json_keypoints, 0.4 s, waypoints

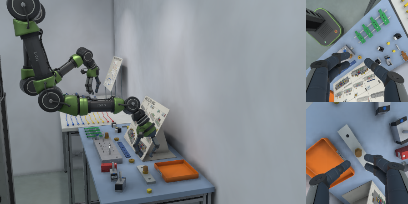R 559 -257 908, 0 0 -100, -88 48 1, 29, tips 0 -23 144, 12 23 145, -12 24 145. L 402 358 1106, 0 0 -100, 71 71 1, 31, tips 0 25 146, 12 -23 146, -12 -23 147. Base. Camera 172 -1632 1453, 29 94 -21, 96 -29 0
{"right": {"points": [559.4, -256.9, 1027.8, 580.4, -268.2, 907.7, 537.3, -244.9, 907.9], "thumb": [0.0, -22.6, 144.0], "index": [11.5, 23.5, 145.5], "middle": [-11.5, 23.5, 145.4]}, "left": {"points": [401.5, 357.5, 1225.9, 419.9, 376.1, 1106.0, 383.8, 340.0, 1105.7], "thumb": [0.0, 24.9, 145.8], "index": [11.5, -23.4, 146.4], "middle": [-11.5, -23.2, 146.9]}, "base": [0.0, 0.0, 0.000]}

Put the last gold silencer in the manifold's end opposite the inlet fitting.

{"right": {"points": [558.2, -256.6, 1001.2, 582.5, -269.3, 881.2, 534.2, -243.1, 881.2], "thumb": [0.0, -26.6, 145.0], "index": [11.5, 25.1, 146.2], "middle": [-11.5, 25.1, 146.2]}, "left": {"points": [401.8, 356.9, 1266.9, 419.9, 375.5, 1147.0, 383.8, 339.5, 1146.8], "index": [11.5, -23.5, 146.4], "middle": [-11.5, -23.3, 146.8]}, "base": [0.0, 0.1, 0.000]}
